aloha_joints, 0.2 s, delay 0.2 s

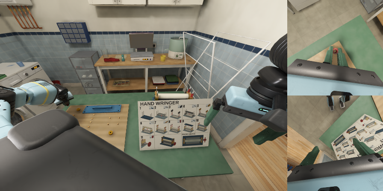R joints 101 30 -63 116 -76 114 -90, 346 -116 1193, 0 0 -100, 0 100 0, 110. L joints 83 84 -107 58 -104 44 66, 313 843 894, 10 49 -87, 97 -24 -3, 15. Torso joints 506. Base. Head 27 40. Camera 104 39 1441, 68 35 -64, 45 -89 0
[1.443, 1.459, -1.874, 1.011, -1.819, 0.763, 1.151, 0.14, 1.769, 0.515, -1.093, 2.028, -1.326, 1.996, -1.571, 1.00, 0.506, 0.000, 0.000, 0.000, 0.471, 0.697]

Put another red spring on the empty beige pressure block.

[1.477, 1.498, -1.841, 1.174, -1.933, 0.805, 1.188, 0.07, 1.768, 0.516, -1.093, 2.028, -1.326, 1.995, -1.571, 1.00, 0.506, 0.000, 0.000, 0.000, 0.471, 0.697]
